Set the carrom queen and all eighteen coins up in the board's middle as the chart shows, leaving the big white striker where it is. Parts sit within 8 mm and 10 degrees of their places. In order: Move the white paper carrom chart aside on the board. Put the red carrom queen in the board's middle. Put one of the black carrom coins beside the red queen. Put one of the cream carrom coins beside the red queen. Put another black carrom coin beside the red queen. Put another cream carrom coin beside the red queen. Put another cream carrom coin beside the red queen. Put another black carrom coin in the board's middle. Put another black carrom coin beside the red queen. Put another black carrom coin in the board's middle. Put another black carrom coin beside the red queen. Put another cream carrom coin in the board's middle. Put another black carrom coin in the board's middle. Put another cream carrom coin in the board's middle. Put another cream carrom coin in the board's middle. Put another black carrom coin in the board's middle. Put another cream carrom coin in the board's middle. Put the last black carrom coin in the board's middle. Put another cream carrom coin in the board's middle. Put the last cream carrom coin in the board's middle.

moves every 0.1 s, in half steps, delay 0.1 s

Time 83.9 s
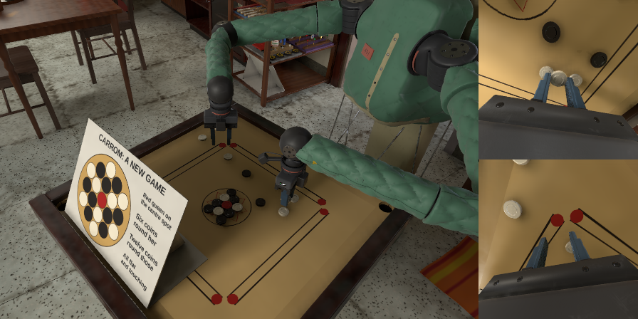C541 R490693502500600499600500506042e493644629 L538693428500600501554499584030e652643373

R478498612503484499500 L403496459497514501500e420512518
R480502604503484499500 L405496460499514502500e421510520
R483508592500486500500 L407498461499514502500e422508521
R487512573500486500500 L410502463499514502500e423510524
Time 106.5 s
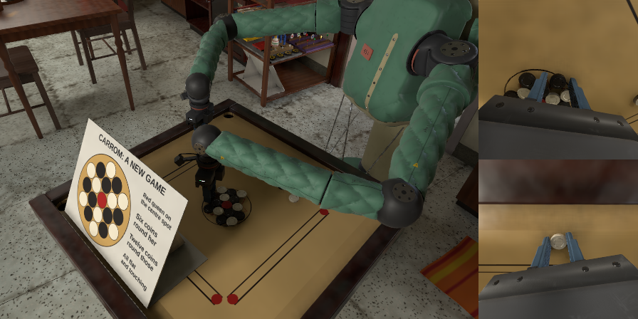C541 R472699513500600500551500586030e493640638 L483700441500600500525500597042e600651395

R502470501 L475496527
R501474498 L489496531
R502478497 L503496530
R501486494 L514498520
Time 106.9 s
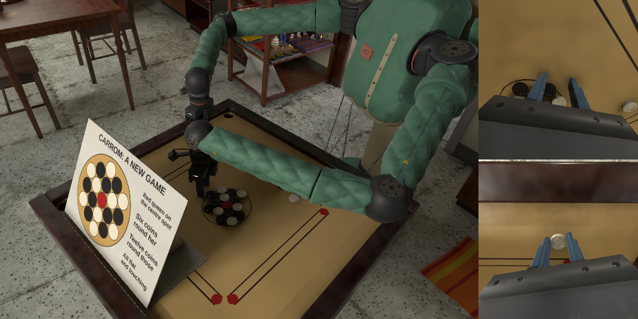C541 R472694513500600500551500586030e493638638 L479700446500600500524500597042e596651398

R502492492500498500500 L519498507
R503496488 L519498500
R504498481500496500500 L515496498e504498498
R503498476500496500500 L508490498
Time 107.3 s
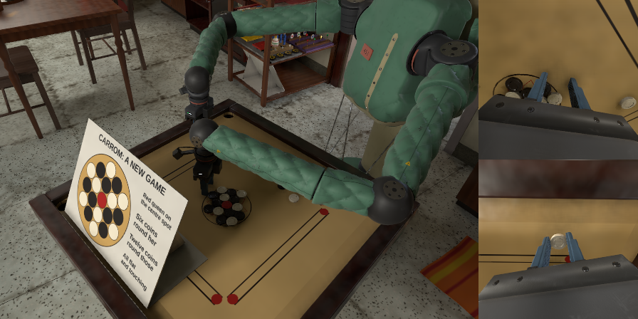C541 R472693510500600500550500587030e492638635 L483700447500600500524500597042e599651396

R504496470500494500500 L500476500
R505496464500494500500 L504470505
R505498456499492502500 L522470506
R505498449499492502500 L548476505
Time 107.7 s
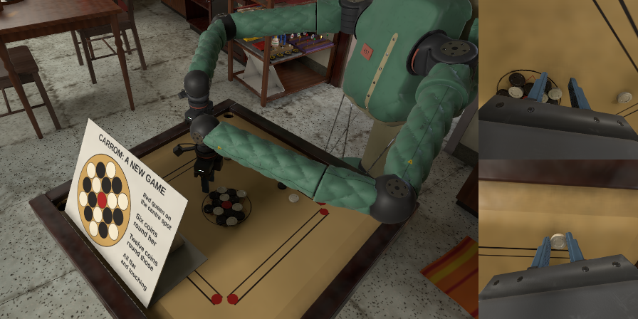C541 R472693502500600500545500589030e492638628 L486695447500600500525500597042e599649395

R507496441499490502500 L569478506
R507494430500490500500 L586484507
R509496419500492500500 L600492508
R508496407500492500500 L609496509e570502465
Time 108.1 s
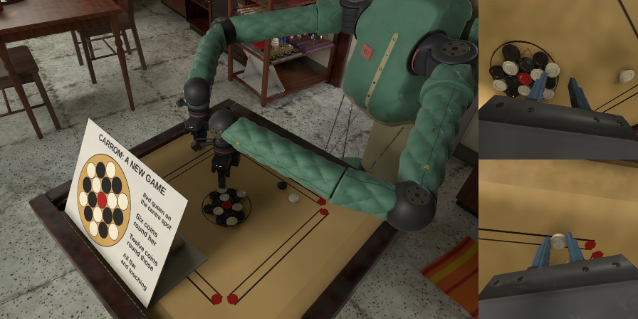C541 R474693489501600500540500592030e491638614 L501693449499600500524500597042e611650388

R509498398499492502500 L610498510
R509496391499492502500 L610498510
R511498388499492502500 L614498512
R510496390499490502500 L608500510
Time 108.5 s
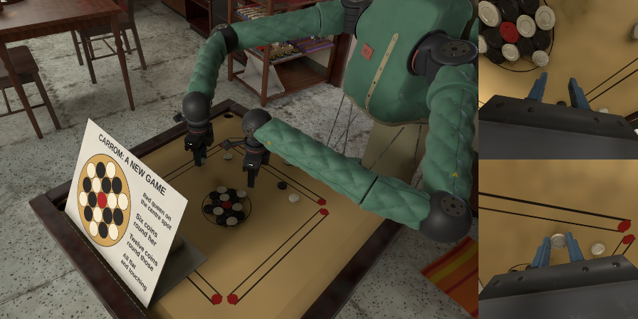C541 R475693466500600500535500594030e493637591 L524693450499600500525500597042e628649381

R509498391499490502500 L596506511
R508500396499492502500 L579510508e554496483
R508506405499492502500 L559512507e538500490
R506510422497492501500 L536510505e524504495
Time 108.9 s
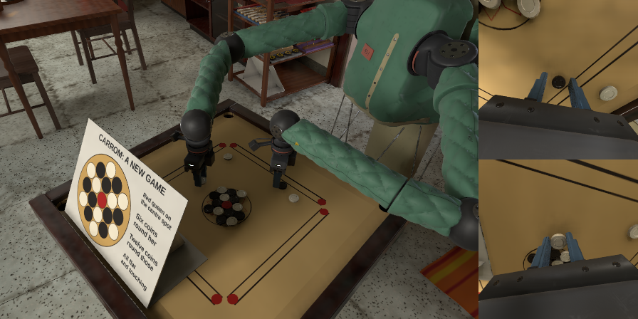C541 R477694445500600501529499596030e500636569 L540695452499600500525500597042e641648377

R505512440497492501500 L520506505
R502510466499494502500 L508500502
R501506482 L503498502
hold
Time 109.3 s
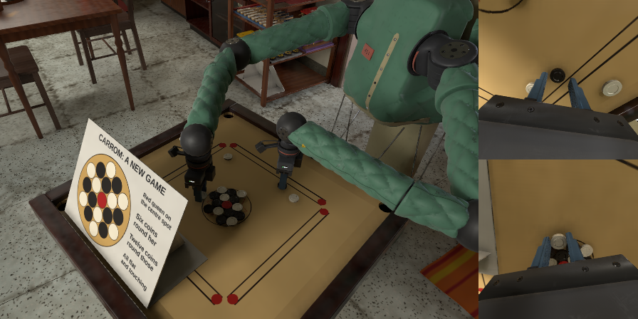C541 R478696435500600500525500597030e504637560 L543697452500600500525500597042e643648376

hold
hold
R503506502 L502504501
R504514500 L503512499
R505514499 L503514499
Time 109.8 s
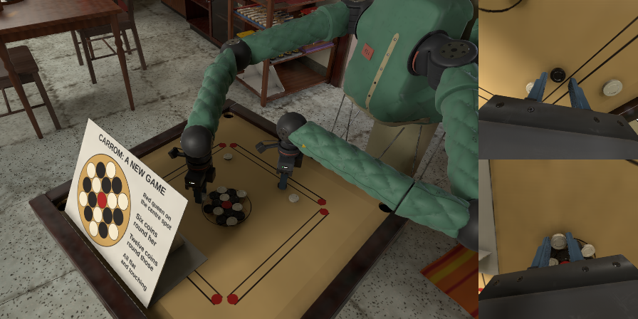C541 R478698435500600500525500597030e504637559 L543697452500600500524500597042e643649376

R507508500 L500510500
R506504501 L500506500
R503502502 L501502503
hold
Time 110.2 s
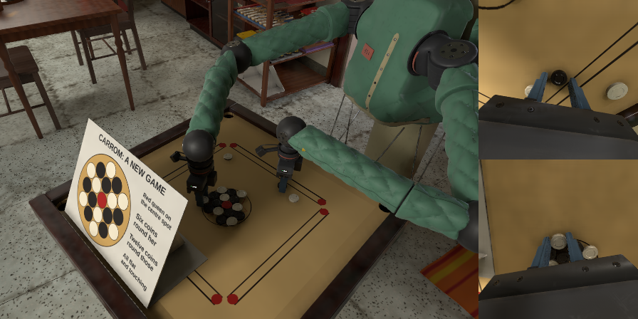C541 R479700434499600500525500597030e504638559 L543700451500600500524500597042e644650376

hold
R502498504500500500514 L502498501500500500481
R502498504500500500512
hold
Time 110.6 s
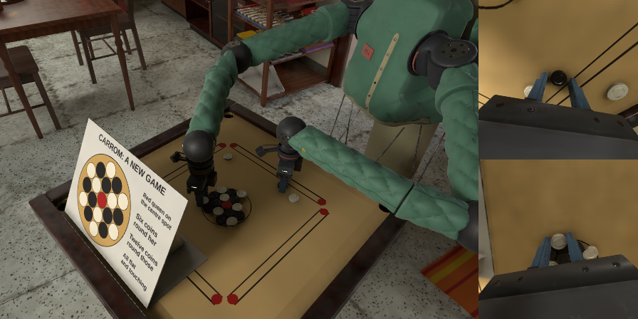C541 R479700434500600500525500597044e504638559 L543700451500600500524500597036e644650376

hold
R498496503 L501494503
R486496508 L501484503
R471496513 L499472502
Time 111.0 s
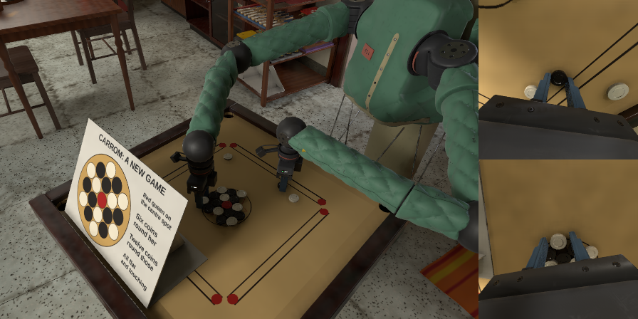C541 R479700435500600500525500597042e504638559 L543700451500600500524500597030e644649376

R471496525 L492468498
R482498531 L485472491
R495498532 L475476483
R508496526 L467482478
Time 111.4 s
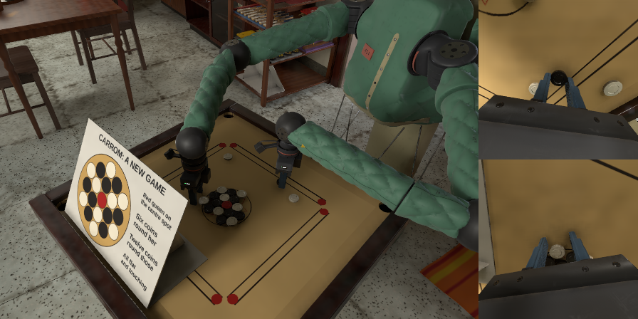C541 R474700439500600500525500597042e502638564 L541695450500600500524500597030e642648376

R516498516 L458488473
R520498505 L453494470
R517496499 L451496469
R513494498 L449496468
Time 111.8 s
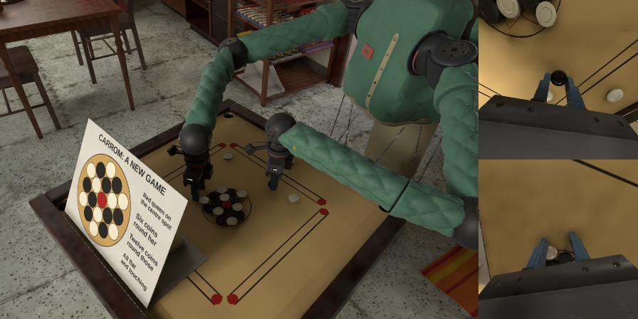C541 R476700441499600500525500597042e501639566 L532693444500600501525499597030e638648377

R503484502 L451496469e470498508
R497472505 L451498469497500501500
R501468517498492499500 L455502471
R513470533500484500500 L461508475
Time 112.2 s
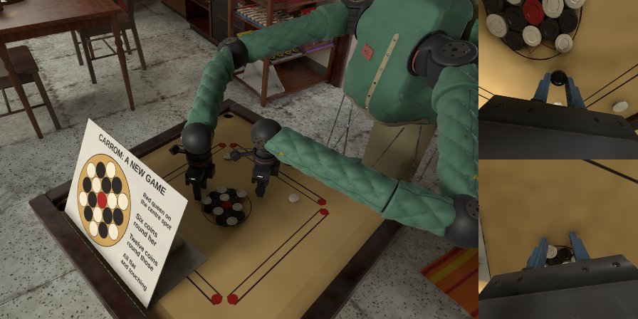C541 R477696442500600500523500597042e500637568 L521694436500600500525500597030e632647379

R523476555500480500500 L472510481
R534478572500476500500 L479510488
R538488588501474498500 L488508493
R544494598501474498500 L495504497
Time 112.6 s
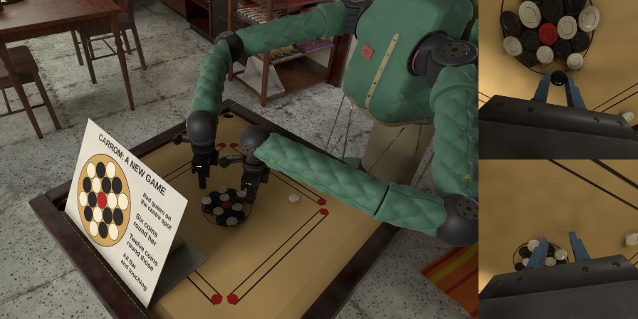C541 R482693453499600500509500600042e495636582 L516696433500600500525500597030e630648380

R545498604501474498500
R545498601501474498500
R543504595501474498500
R538510581501474498500
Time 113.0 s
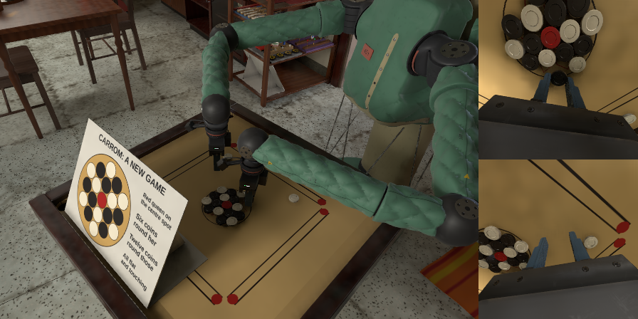C541 R492693476499600500488500599042e492636603 L516697432500600500525500597030e630648380

R529514564501476498500
R522512546501480498500
R513510529501488498500
R506504513500494500500
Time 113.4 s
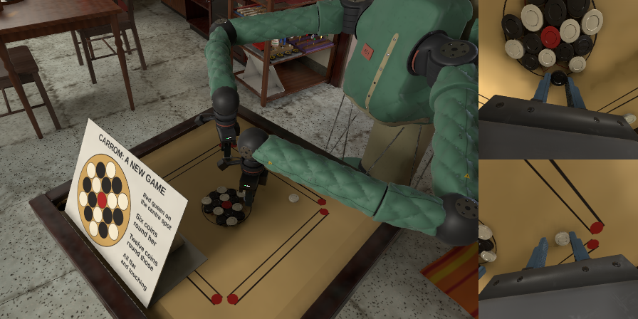C541 R496696485500600500475500597042e491638612 L516697432500600500525500597030e630648380

R503500507
hold
L501496503
hold
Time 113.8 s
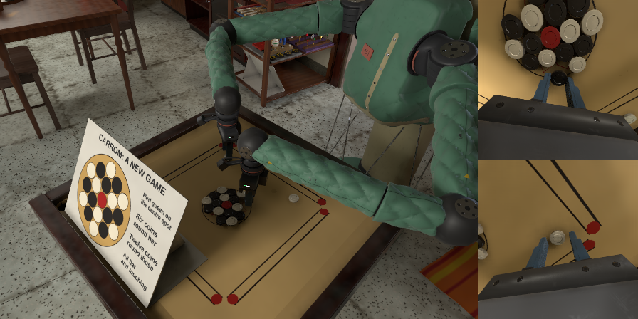C541 R496697486500600500474500596042e491638613 L516697432500600500525500597030e630648380

L501498503
R502504501 L499504502
R502512501 L498512503
R502514501 L495514504
R501510503 L495510504
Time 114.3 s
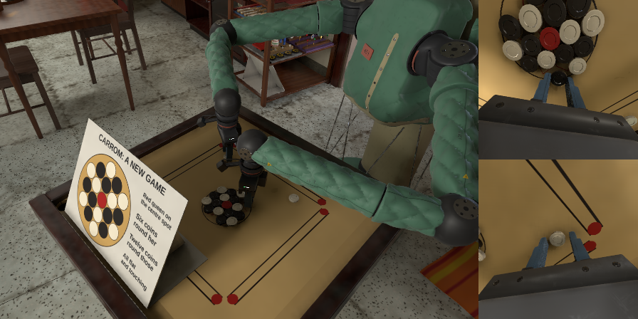C541 R497699486500600500474500596042e491639613 L515699433500600500525500597030e629649380

R501504503 L496504502
R501502503 L499500502
hold
R502498501500500500481 L501498503500500500515
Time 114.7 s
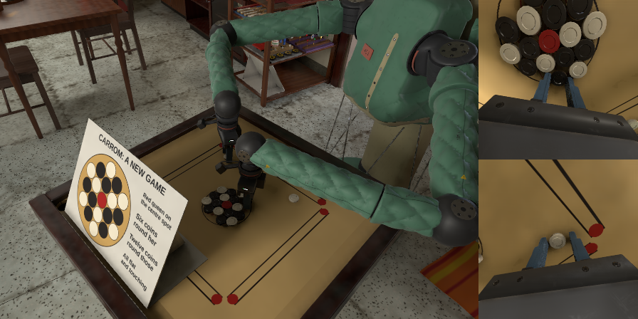C541 R497700486500600500474500596042e491640613 L514700433500600500525500597030e629650380

L501498503500500500512
hold
hold
R501494503 L503496502
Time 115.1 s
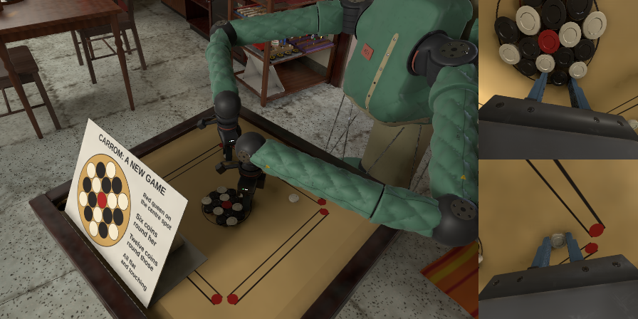C541 R497700486500600500474500596030e491640612 L514700433500600500525500597042e629650381

R501484503500500500493 L516496500
R502474501 L531496500
R500468500 L536496505
R501472498500498500500 L532496517
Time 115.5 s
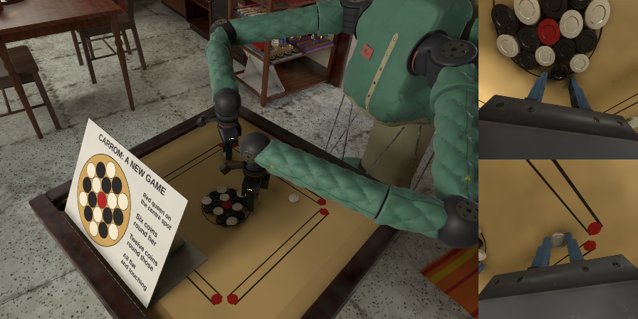C541 R496695486500600500474500596030e491638612 L520700433500600500524500597042e633650379

R499478497 L518496525
R498484492500496500500 L507496527
R498488485500494500500 L495498520
R497494477500490500500 L487498513
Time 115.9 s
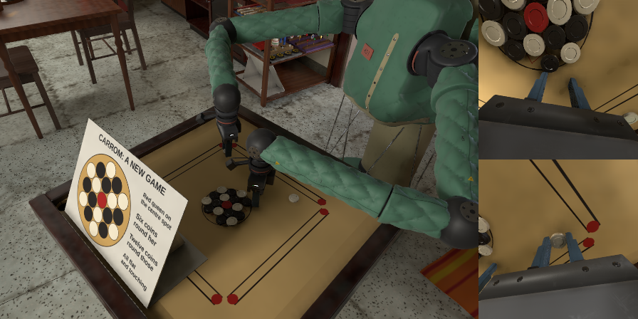C541 R496693484500600500471500596030e491636610 L521700437500600500525500597042e633650379

R494496466500488500500 L487496506
R492496458498484499500 L491494504e484496504
R492496447497484501500 L499484502e489496503
R489496436499482502500 L508472502e496492500
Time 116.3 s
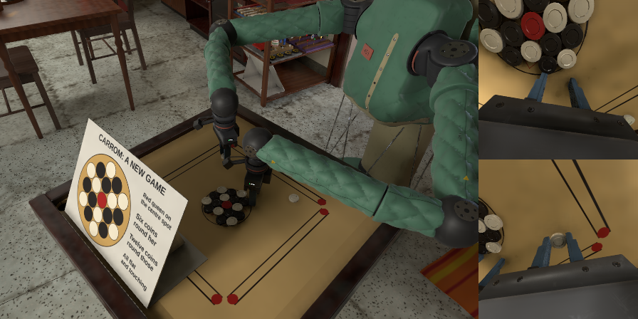C541 R495693475501600500461500592030e492636602 L519699438500600500524500597042e631649380

R485496419499484502500 L525468501
R483496406500484500500 L542470499
R481496398500482500500 L569476501
R481496398499482502500 L590484502
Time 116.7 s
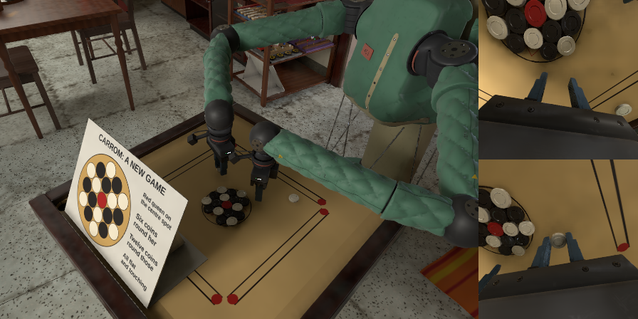C541 R490693454501600501449500586030e495634583 L530694438500600500524500597042e637647377

R481496398499484502500 L601494502
R483498399499484502500 L598504503
R482498401499482502500 L580510503
R481498403497482501500 L556512503
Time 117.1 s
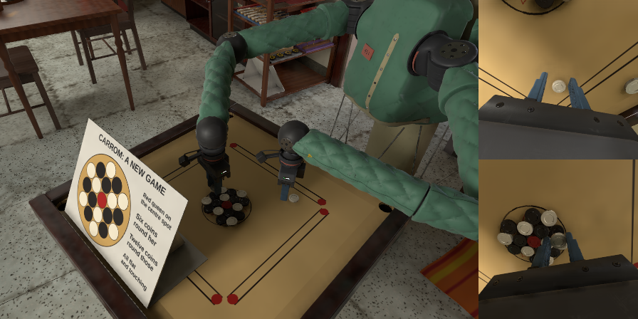C541 R487693435501600501440500580030e503633561 L546695438500600499525501597042e654645373

R481502410497484501500 L530508504
R484508421498484503500 L515504502
R488510437498484503500
R491510460499488502500 L503496502
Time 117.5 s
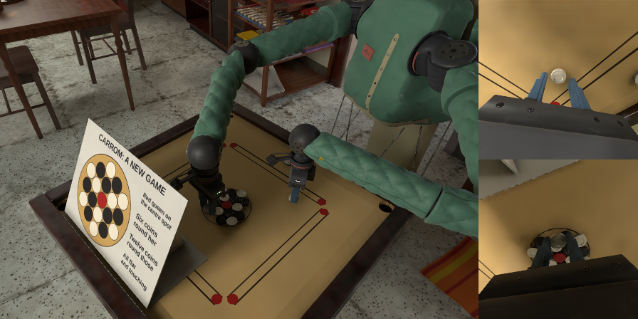C541 R484695418500600500431500572030e513632542 L551697438500600500524500597042e658645373

R494508478499492502500
R499504490
hold
hold
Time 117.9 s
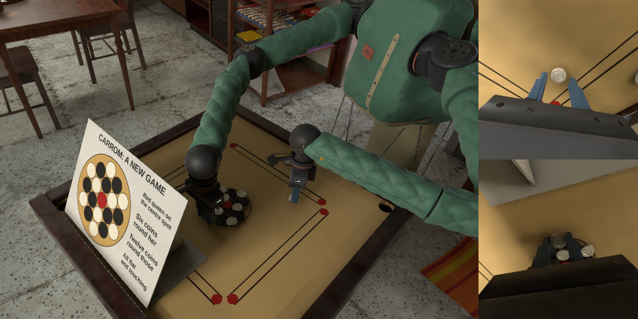C541 R483697415500600500428500570030e516632538 L551697438500600500525500597042e658645373

hold
R502504504 L501504503
R504512505 L501512503
R506514506 L501514503
R506510506 L502510501e497502501
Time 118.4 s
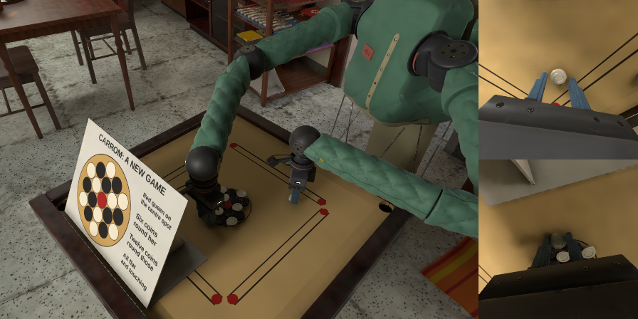C541 R484699415500600500429500570030e516634538 L551699438500600500525500597042e658646373

R503504507 L502504501
R503502507 L501502503
L501500503
hold
